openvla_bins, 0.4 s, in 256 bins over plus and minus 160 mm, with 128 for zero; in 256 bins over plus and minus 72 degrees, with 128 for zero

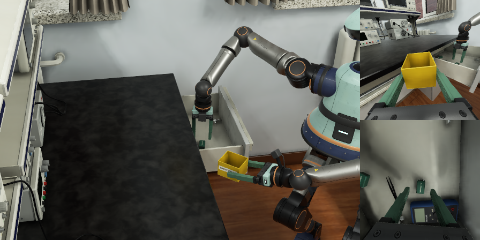R 93 68 2202, 0 84 54, 100 5 -7, 56. L 193 166 1773, -83 -11 56, 54 -45 71, 70. Camera 1306, 0 -84 -54

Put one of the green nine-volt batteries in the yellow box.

129 150 141 128 127 127 179 128 128 128 128 128 128 214
